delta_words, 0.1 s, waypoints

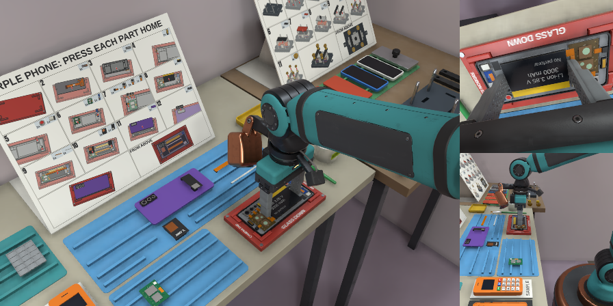R 104 682 605, 0 100 0, -73 0 -68, 77. Camera 702, 0 68 73, 100 0 0

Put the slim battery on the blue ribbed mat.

R right 2 up 2 away 2 tipaway 0 close 9
